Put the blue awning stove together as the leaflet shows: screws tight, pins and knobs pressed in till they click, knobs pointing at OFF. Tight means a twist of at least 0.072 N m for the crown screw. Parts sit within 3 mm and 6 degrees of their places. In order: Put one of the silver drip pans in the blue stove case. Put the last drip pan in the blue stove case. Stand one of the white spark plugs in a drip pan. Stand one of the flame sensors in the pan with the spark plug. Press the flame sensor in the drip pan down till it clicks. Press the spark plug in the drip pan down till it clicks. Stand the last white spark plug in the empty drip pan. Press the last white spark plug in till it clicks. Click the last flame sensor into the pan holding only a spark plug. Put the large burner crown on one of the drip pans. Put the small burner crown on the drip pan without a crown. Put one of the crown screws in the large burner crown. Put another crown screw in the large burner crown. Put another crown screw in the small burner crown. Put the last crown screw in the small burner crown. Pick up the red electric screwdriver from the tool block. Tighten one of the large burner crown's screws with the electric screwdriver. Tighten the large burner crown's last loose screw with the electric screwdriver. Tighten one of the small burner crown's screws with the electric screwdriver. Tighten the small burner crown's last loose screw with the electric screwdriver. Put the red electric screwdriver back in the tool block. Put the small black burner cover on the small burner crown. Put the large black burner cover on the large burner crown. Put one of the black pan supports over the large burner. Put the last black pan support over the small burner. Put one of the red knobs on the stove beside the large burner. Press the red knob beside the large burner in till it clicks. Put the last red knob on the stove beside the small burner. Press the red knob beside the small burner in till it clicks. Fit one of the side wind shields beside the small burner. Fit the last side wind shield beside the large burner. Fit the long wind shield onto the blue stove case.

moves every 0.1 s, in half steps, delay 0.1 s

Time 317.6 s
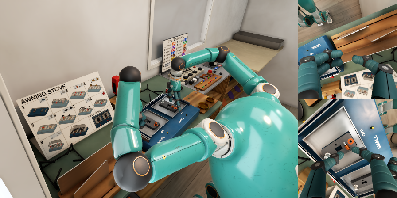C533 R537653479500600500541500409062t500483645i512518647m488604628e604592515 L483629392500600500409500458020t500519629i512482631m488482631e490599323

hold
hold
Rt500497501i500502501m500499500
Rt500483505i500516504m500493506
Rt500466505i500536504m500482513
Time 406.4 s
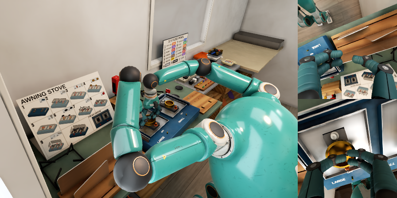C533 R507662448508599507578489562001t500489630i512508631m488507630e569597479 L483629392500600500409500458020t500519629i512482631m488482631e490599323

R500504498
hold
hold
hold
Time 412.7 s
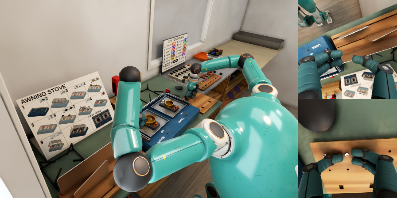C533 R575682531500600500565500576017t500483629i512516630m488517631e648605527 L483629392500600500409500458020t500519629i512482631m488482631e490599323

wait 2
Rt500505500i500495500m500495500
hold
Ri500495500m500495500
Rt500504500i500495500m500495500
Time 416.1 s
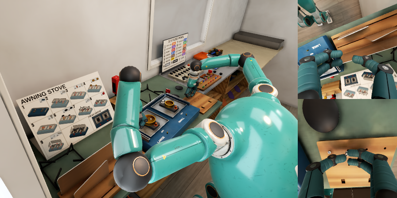C533 R574676530500600500566500575001t500489629i512508631m488507630e648603527 L483629392500600500409500458020t500519629i512482631m488482631e490599323

R464456458496506498500
R460450452496506498500
R458448450496506500500e462472494
R456450448496508500500
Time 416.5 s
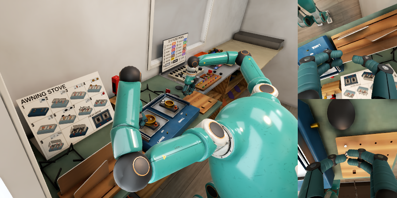C533 R566666522501600498569501573001t500489629i512508631m488507630e642600526 L483629392500600500409500458020t500519629i512482631m488482631e490599323

R454456446496508500500
R452462442496506500500
R448468440496506500500
R446478438496506500500
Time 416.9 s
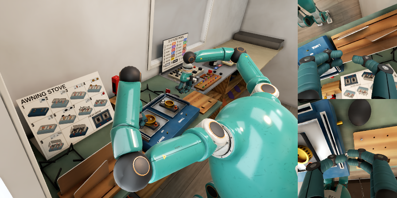C533 R557656509501600495572503569001t500489629i512508631m488507630e631595524 L483629392500600500409500458020t500519629i512482631m488482631e490599323

R446488438496506500500
R448496436496506500500e436490480
R448502438496508500500
R450506442
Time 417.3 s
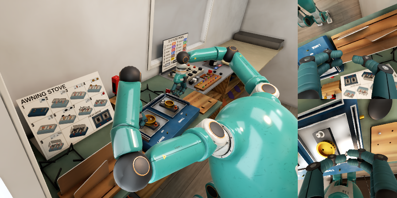C533 R544653493501600492576504565001t500489629i512508631m488507630e614593520 L483629392500600500409500458020t500519629i512482631m488482631e490599323

R458514450498506502500
R466520458498506502500
R472522468496504500500
R480520478498502500500
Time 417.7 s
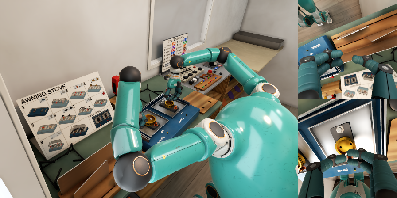C533 R536656484500600491579506561001t500489629i512508631m488507630e607594517 L483629392500600500409500458020t500519629i512482631m488482631e490599323

R490512488
hold
hold
hold
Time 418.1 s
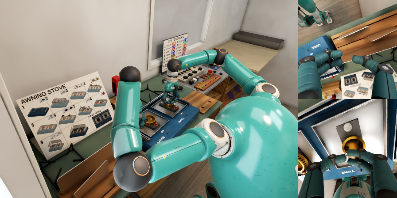C533 R534659480500599490579506561001t500489629i512508631m488507630e603595516 L483629392500600500409500458020t500519629i512482631m488482631e490599323

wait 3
R498500506
R498500510
hold
R500500502
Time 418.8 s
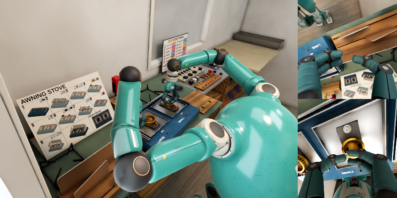C533 R533659482500599490579506561001t500489629i512508631m488507630e604596516 L483629392500600500409500458020t500519629i512482631m488482631e490599323

hold
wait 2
R500510502
R500516502
R500512502
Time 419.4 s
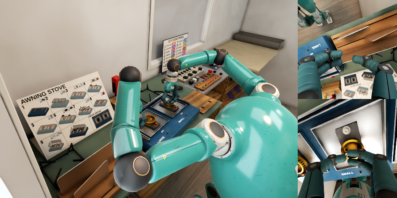C533 R533660482500599490579506561001t500489629i512508631m488507630e604596516 L483629392500600500409500458020t500519629i512482631m488482631e490599323

hold
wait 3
R498502500
R498504500
hold
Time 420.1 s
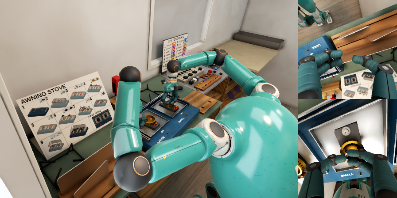C533 R533661482500599490579506561001t500489629i512508631m488507630e603597516 L483629392500600500409500458020t500519629i512482631m488482631e490599323

R500502500
hold
hold
hold
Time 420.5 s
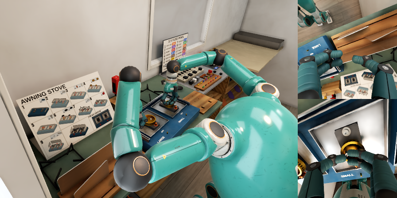C533 R533662482500599490579506561001t500489629i512508631m488507630e603597516 L483629392500600500409500458020t500519629i512482631m488482631e490599323

hold
R502498498
hold
R500500500
hold
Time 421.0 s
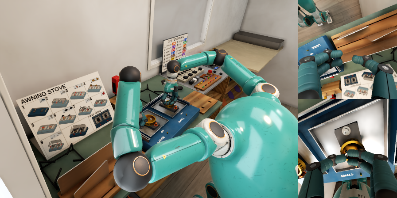C533 R533661482500599490579506561001t500489629i512508631m488507630e603597516 L483629392500600500409500458020t500519629i512482631m488482631e490599323

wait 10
R498502502
hold
R500502500
hold
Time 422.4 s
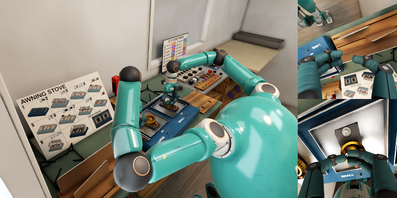C533 R533662482500599489579506561001t500489629i512508631m488507630e603597516 L483629392500600500409500458020t500519629i512482631m488482631e490599323

hold
hold
R502500498
hold
hold
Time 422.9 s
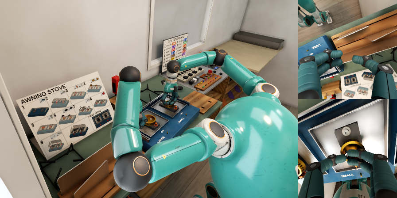C533 R533662482500599489579506561001t500489629i512508631m488507630e603597516 L483629392500600500409500458020t500519629i512482631m488482631e490599323

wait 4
Ri500499499
Rt500500499i500499500
Rt500498500i500502500m500502500
Rt500497500i500503500m500503500
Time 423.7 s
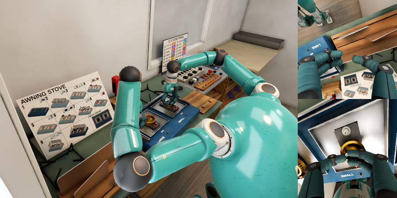C533 R533662482500599490579506561001t500489629i512508631m488507630e603597516 L483629392500600500409500458020t500519629i512482631m488482631e490599323

Rt500496500i500505500m500505500
Rm500505500
Ri500503500
hold
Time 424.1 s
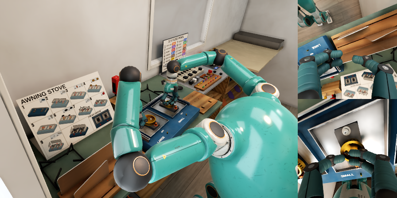C533 R533662482500599490579506561009t500486629i512512631m488511630e603597516 L483629392500600500409500458020t500519629i512482631m488482631e490599323

hold
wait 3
R502478502500504500500t500498501i500503500m500504501
R508456508500508500500m500505501e514472498
R516454520500520500500m500503501
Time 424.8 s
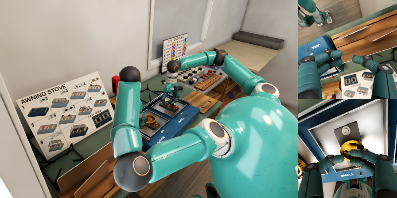C533 R533660482500599490580506560012t500485629i512514631m488513630e604596516 L483629392500600500409500458020t500519629i512482631m488482631e490599323

R524462530502532500500m500501500
R528464534502536500500
R530464534502536498500
R530464534502536498500
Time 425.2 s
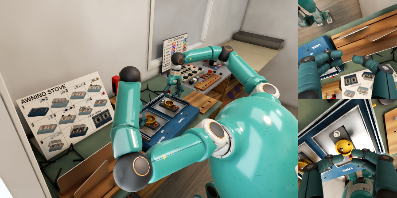C533 R538651488498600491591506542016t500483630i512516631m488516631e611590518 L483629392500600500409500458020t500519629i512482631m488482631e490599323

R528468536502536500500
R530476538502536500500
R532484538502536498500
R528494534500532498500
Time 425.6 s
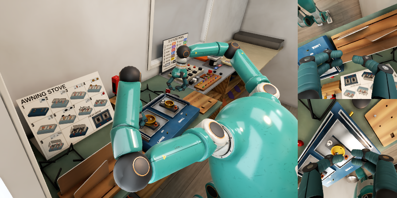C533 R544644496496600494599505516016t500483630i512516631m488516631e620587519 L483629392500600500409500458020t500519629i512482631m488482631e490599323

R526502532500530498500e530492504
R526516532502532498500
R524528532502534498500
R522540530502536498500
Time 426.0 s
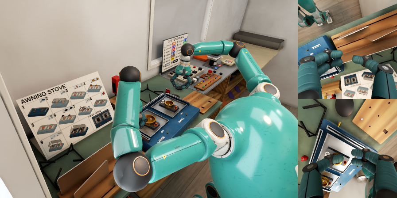C533 R550644504496600495600503491016t500483630i512516631m488516631e627585521 L483629392500600500409500458020t500519629i512482631m488482631e490599323

R520546526502536498500
R520550524500536498500
R520548524500536498500
R522546526502536496500
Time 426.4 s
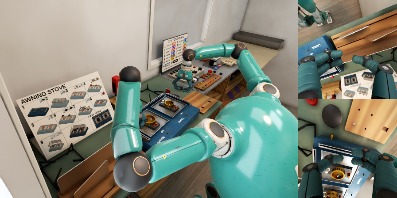C533 R555654510497600497593502464016t500483630i512516631m488516631e631589523 L483629392500600500409500458020t500519629i512482631m488482631e490599323

R520546524502536496500
R520546524502536498500
R520548526500536498500e510510504
R520548526500536498500
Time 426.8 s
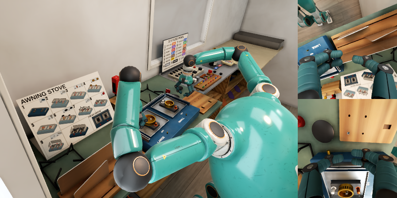C533 R559664515499600499580501440016t500483630i512516631m488516631e634593524 L483629392500600500409500458020t500519629i512482631m488482631e490599323

R520546524502536498500
R518540520502532498500
R514530518502524500500
R506518510500514500500
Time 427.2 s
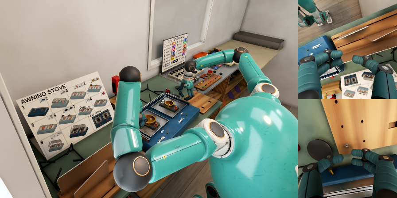C533 R563674520500600500561500421016t500483630i512516631m488516631e636595525 L483629392500600500409500458020t500519629i512482631m488482631e490599323

R502506502
hold
hold
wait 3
R502510500
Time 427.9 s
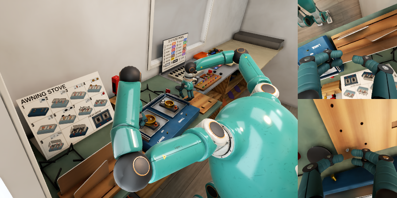C533 R564677522500600500556500417016t500483630i512516631m488516631e637596525 L483629392500600500409500458020t500519629i512482631m488482631e490599323

R502520500
R504524500
R504522500
R502514500
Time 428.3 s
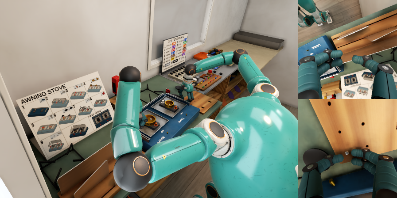C533 R565681522500600500556500417016t500483630i512516631m488516631e636598526 L483629392500600500409500458020t500519629i512482631m488482631e490599323

hold
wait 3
Rt500506500i500494500m500495500
hold
Rm500495500
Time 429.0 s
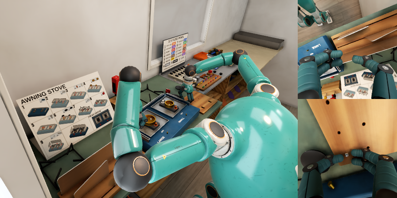C533 R565682521500600500556500417015t500484630i512515631m488516631e636599526 L483629392500600500409500458020t500519629i512482631m488482631e490599323

Rt500504500i500494500m500495500
Rt500503500i500494500m500495500
Rt500503500m500495500
Rt500498500i500500499m500495500
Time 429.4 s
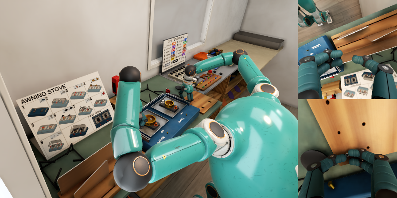C533 R565682521500600500556500417002t500490630i512509631m488509631e636599526 L483629392500600500409500458020t500519629i512482631m488482631e490599323

Rt500500498i500498498m500500499
hold
Rt500503498i500497499m500501499
Rt500503500
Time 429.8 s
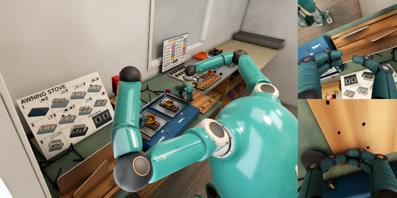C533 R565682522500600500556500417001t500489629i512508631m488507630e636599526 L483629392500600500409500458020t500519629i512482631m488482631e490599323

hold
hold
R500494500
R500488500
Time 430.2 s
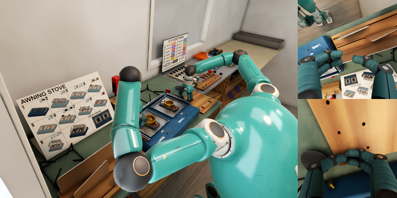C533 R565682521500600500556500417000t500490630i512508631m488507630e636599526 L483629392500600500409500458020t500519629i512482631m488482631e490599323

hold
hold
hold
hold
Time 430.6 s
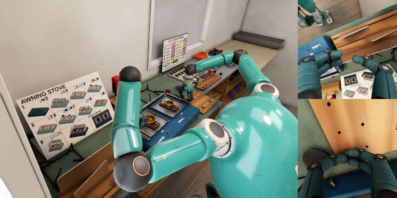C533 R565680522500600500556500417000t500490630i512508631m488507630e637598526 L483629392500600500409500458020t500519629i512482631m488482631e490599323

hold
R500492500
R498484500
R496476496500502500500
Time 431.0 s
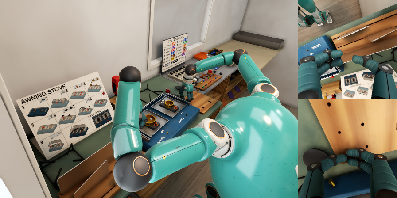C533 R565680522500600500556500417000t500490630i512508631m488507630e637598526 L483629392500600500409500458020t500519629i512482631m488482631e490599323

R492470492500506500500
R486462486500512502500
R480452480500516504500
R476440474502520504500e488464488
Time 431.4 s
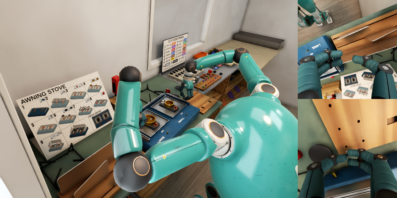C533 R563673520499600500552500415000t500490630i512508631m488507630e637595525 L483629392500600500409500458020t500519629i512482631m488482631e490599323

R472432470500522502500
R470428468500524502500
R470430468500526504500
R472430470500524504500
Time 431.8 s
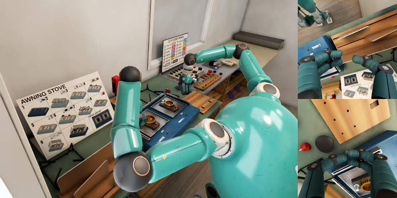C533 R557659514497600501537502407000t500490630i512508631m488507630e633588522 L483629392500600500409500458020t500519629i512482631m488482631e490599323

R472434472500522504500
R472450470500520504500
R470472470500518502500
R466496468502518502500
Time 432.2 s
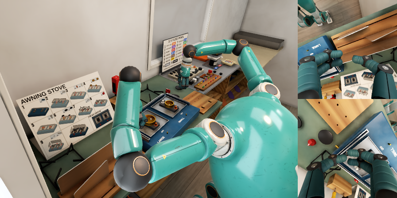C533 R551645507495600502520503402000t500490630i512508631m488507630e629582519 L483629392500600500409500458020t500519629i512482631m488482631e490599323

R464518464502518502500e458492486
R462536460502520504500e454496486
R458546456502522504500
R460546458502522504500
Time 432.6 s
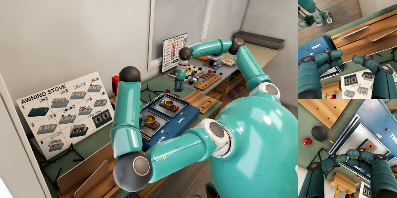C533 R544648499494600505506505400000t500490630i512508631m488507630e620580516 L483629392500600500409500458020t500519629i512482631m488482631e490599323

R464540464502518502500
R472530472500514502500
R480522480500512502500
R488512488
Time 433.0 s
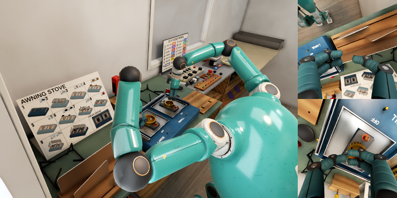C533 R536657491493600507492506401000t500490630i512508631m488507630e610582513 L483629392500600500409500458020t500519629i512482631m488482631e490599323

hold
hold
hold
hold
hold
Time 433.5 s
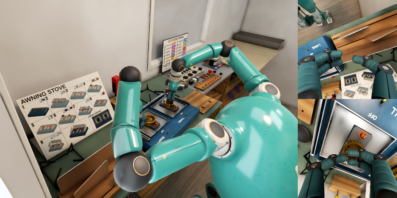C533 R534658489492599507489506401000t500490630i512508631m488507630e608582513 L483629392500600500409500458020t500519629i512482631m488482631e490599323

hold
R504504498504500500500
R506510496506500500500
R504512496506500500500
R504512496506502500500
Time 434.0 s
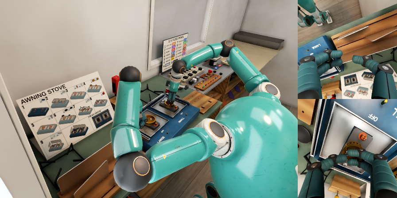C533 R535660489492599510489509401000t500490630i512508631m488507630e607582512 L483629392500600500409500458020t500519629i512482631m488482631e490599323

hold
R502502500502500500500
R500500500
hold
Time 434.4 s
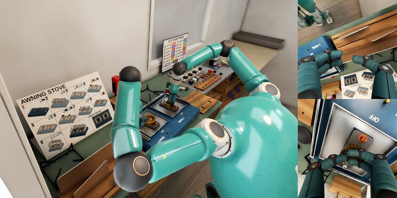C533 R536661489492599512488511401000t500490630i512508631m488507630e607582512 L483629392500600500409500458020t500519629i512482631m488482631e490599323

hold
hold
R500502500
R500506500
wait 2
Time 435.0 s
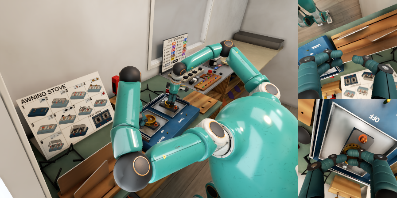C533 R536662489492599512488511401000t500490630i512508631m488507630e606582512 L483629392500600500409500458020t500519629i512482631m488482631e490599323

hold
hold
hold
hold
R500500500
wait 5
Rt500500499i500499499
Rt500499500i500499500
Rt500498500i500502500m500502500
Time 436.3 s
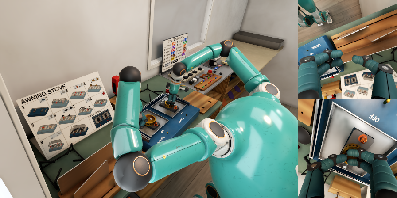C533 R536661488492599512488511401000t500490630i512508631m488507630e606582512 L483629392500600500409500458020t500519629i512482631m488482631e490599323

Rt500497500i500503500m500503500
Rt500496500i500505500m500505500
Rt500496500i500507500m500505500
Ri500505500m500505501
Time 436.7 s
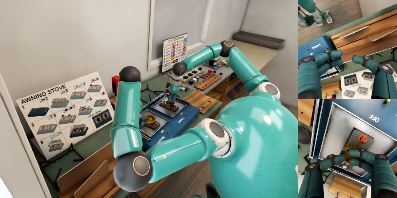C533 R536661488492599512488511401007t500486630i512511631m488510630e606582512 L483629392500600500409500458020t500519629i512482631m488482631e490599323

hold
Ri500502500
hold
hold
Ri500501500
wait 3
Lt500502502i500498502m500498502
Lt500513511i500487511m500487511
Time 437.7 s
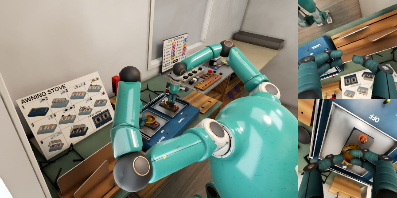C533 R536661488492599512488511401013t500484630i512515630m488514631e606582512 L483629392500600500409500458020t500519629i512482631m488482631e490599323

Lt500532517i500466517m500466517
Lt500546514i500457514m500457514
Lt500539507i500462506m500461506
Lt500525500
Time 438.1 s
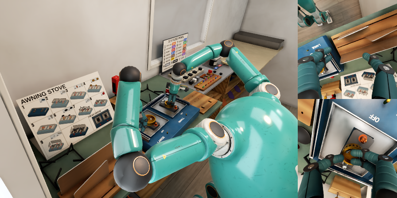C533 R536661488492599512488511401013t500484630i512515630m488514631e606582512 L483629392500600500409500458093t500556648i512445648m488446649e490599323

Lt500513498i500486498m500486498
Ri500500501
hold
hold
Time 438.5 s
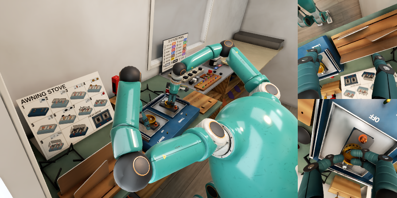C533 R536661488492599512488511401013t500484630i512515631m488514631e606582512 L483629392500600500409500458126t500575646i512427647m488427647e490599323

hold
R500490500 L496504528502496502500t500492500i500508500m500508500
R500480498 L492508558504492504500t500488500i500512500m500512500
R498476500 L490510584506490504500
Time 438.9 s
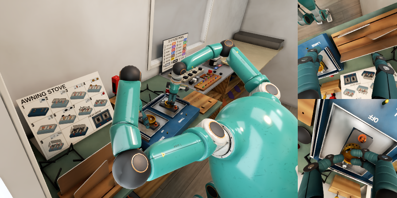C533 R536660488492599512488511401013t500484630i512515631m488514631e607582512 L483629396499600501410499456123t500571646i512431647m488431647e489598324

R500480502 L488510598508488506500t500491499i500510499m500510499
R500488500i500500499 L486512606510486506500t500493499i500510499m500510499
R500496500 L483512608510486506500t500494500i500511500m500511500
L483512608508486506500t500494500i500512500m500512500e476476584
